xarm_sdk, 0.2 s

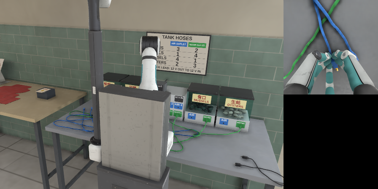R 463 144 16, 0 0 -100, -45 89 0, 12, tips 0 -11 145, 13 -1 145, 13 12 143, -11 7 146, -6 -2 142. Base. Camera -824 -307 751, 88 34 -34, 37 -93 2
arm.set_servo_cartesian([462.7, 143.9, 16.4, 179.7, -0.2, -152.9])
arm.set_gripper_position(65)
arm.move_thumb(0.0, -10.6, 144.9)
arm.move_index(13.1, -1.4, 144.8)
arm.move_middle(13.1, 12.4, 142.8)
arm.move_ring(-11.2, 7.4, 145.8)
arm.move_little(-5.8, -2.1, 142.1)
base.move(0.0, 0.0, 0.0)

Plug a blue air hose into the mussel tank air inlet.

arm.set_servo_cartesian([466.9, 136.3, 32.3, 179.5, 0.2, -156.2])
arm.set_gripper_position(0)
arm.move_thumb(0.0, 2.5, 136.3)
arm.move_index(-7.3, 2.7, 131.3)
arm.move_middle(2.0, 2.8, 134.8)
arm.move_ring(5.7, -7.5, 130.9)
arm.move_little(7.0, 2.5, 133.1)
